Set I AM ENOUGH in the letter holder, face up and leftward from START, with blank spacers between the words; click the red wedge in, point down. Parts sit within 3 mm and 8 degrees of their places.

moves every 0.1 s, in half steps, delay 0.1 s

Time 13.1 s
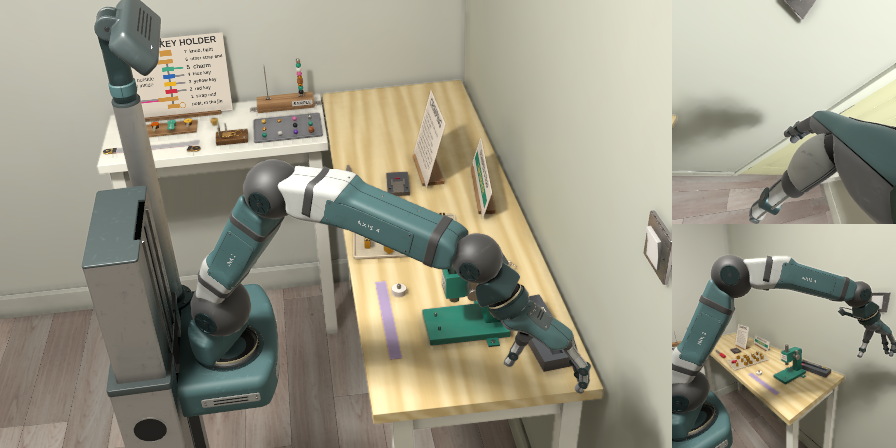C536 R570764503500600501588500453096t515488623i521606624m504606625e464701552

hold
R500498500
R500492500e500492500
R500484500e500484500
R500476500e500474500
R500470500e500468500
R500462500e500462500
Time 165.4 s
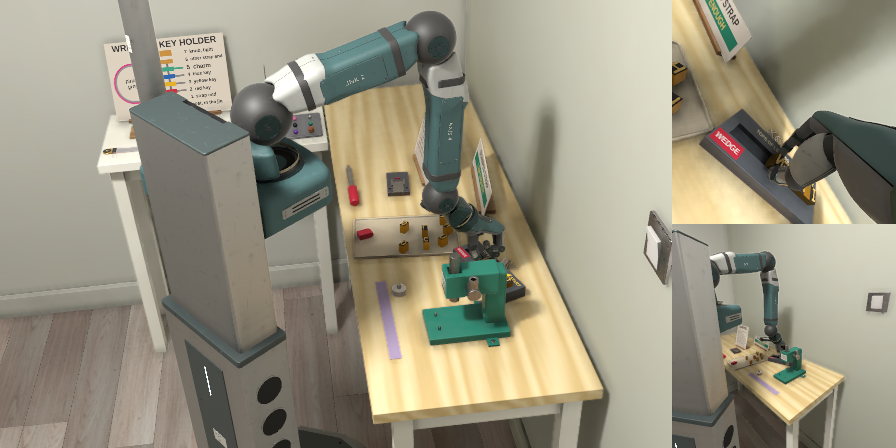C536 R567813641505600492592499540008t515531624i516563626m507543569e536673629

hold
R500500500t500503499i500496499m500500499
Rt500501500i500499500
Rt500499500i500501500m500500501
Rt500497500i500503500m500500501
Rt500495500i500505500
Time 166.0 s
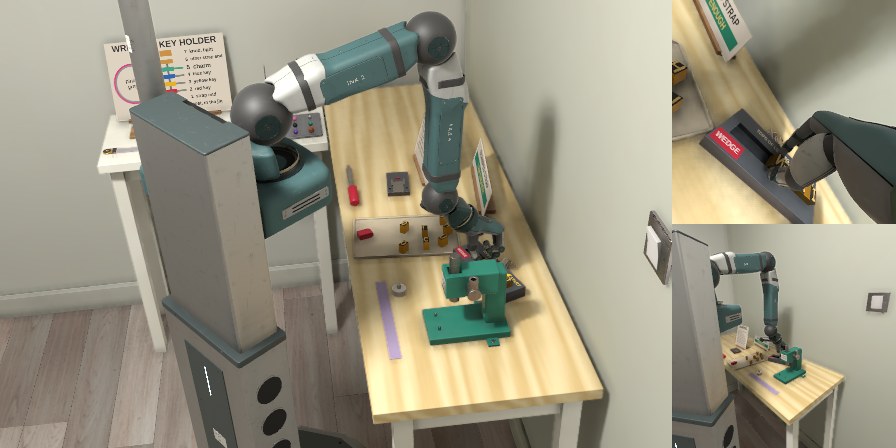C536 R567814641505600492592499540010t515529625i515564626m507543569e536673629

hold
Rm500500502
hold
R500498500m499500502
R500488500i500499500m499500502
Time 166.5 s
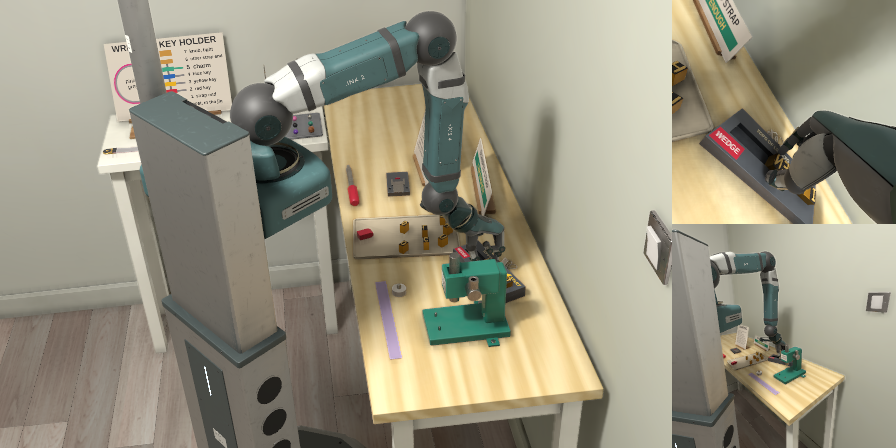C536 R567813641505600492592499540016t515525625i515569626m507543571e535673629

R497478501m500500502
R486476508500498500500m500500502
R468480516500494500500
R445486528500488500500
R422496541499484502500
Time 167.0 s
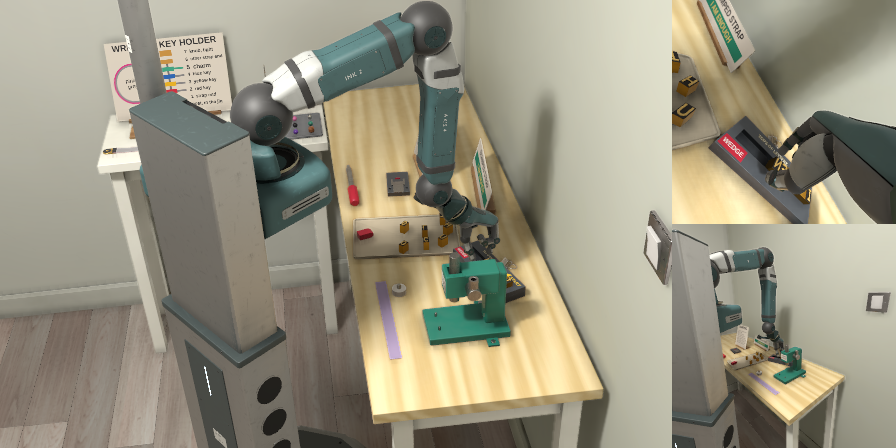C536 R561808644506600492590499544016t515525625i515568626m506543574e533668632

R405500550501480503500
R398500555501476503500
R395502555502474501500
R395504555502472501500
R401512552501472503500
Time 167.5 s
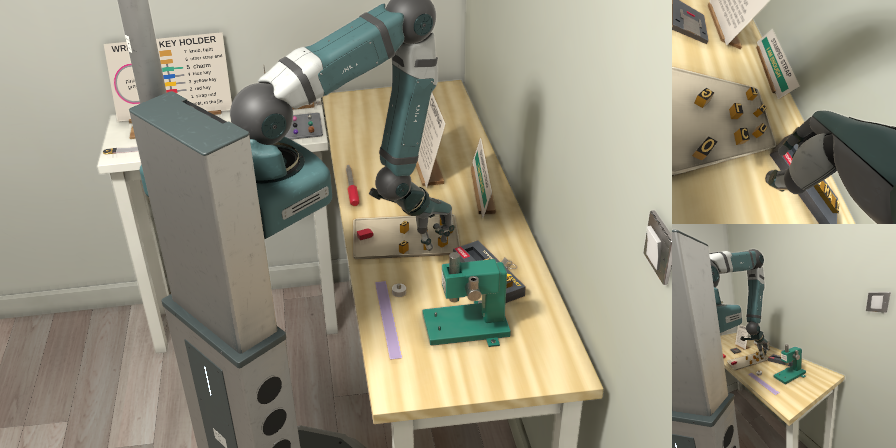C536 R532809658506600493577499564016t515525625i515568626m506543574e526669648

R412520546501474503500
R434524536501480503500
R457520524502488501500
R480512511502494501500
hold
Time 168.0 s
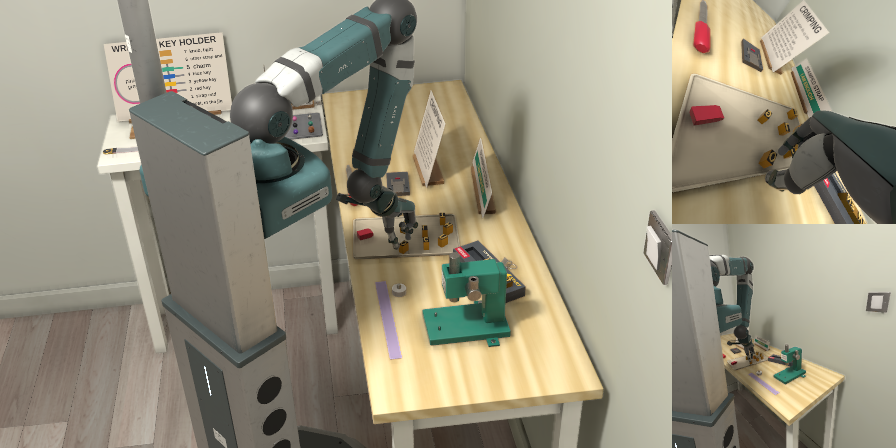C536 R520813665506600495568500573016t515525625i515568626m506543574e519676660

hold
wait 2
R505506507
R509512512
R508516509
R504516505
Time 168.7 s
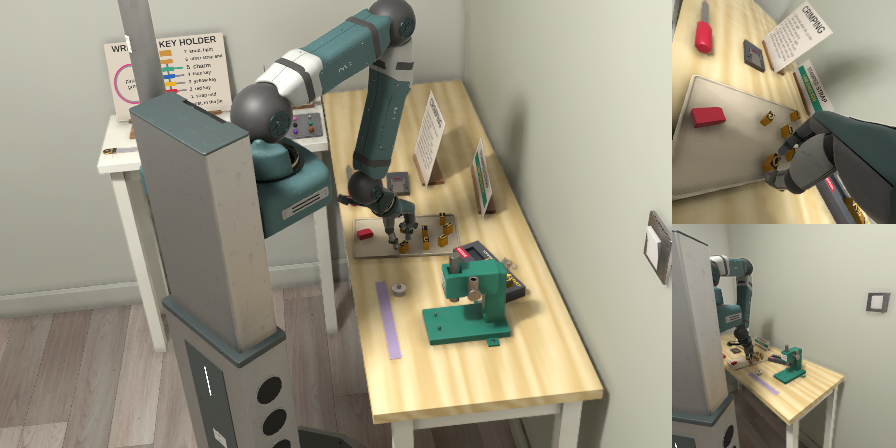C536 R521815666506600495568500573016t515525625i515568626m506543574e519677661

R502514501
R500510500
hold
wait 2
Rt500506500i500493500
hold
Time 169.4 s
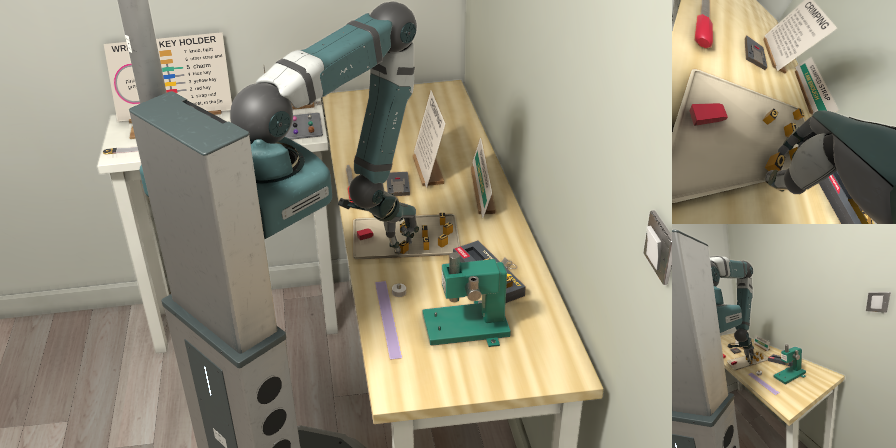C536 R522818667506600495568500573016t515525625i515568626m506543574e520680661

Rt500506500i500492500
Rt500501500i500494500m500500501
Rt501504499i501494498m500500499
Rt501505498m500500497
R500494500
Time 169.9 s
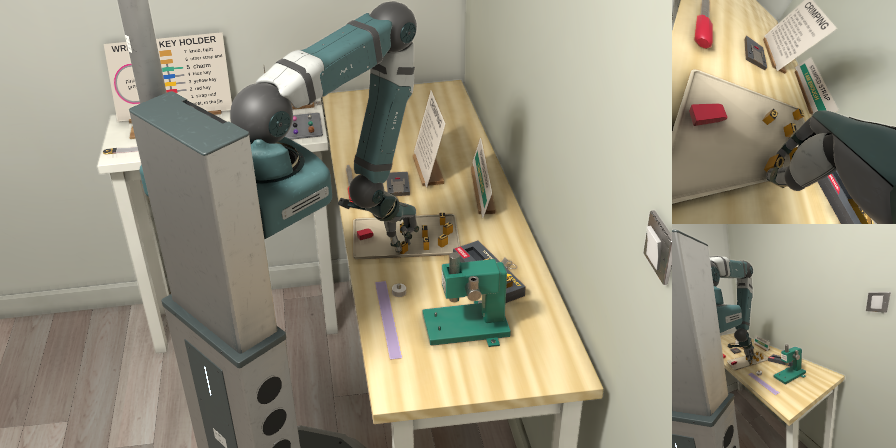C536 R522817667506600495568500573009t515529625i516561626m506543573e520680661

R500482500t500505499m500500497
R501466498m500500497
R501454498
R516454493499506502500
R538464482499512502500
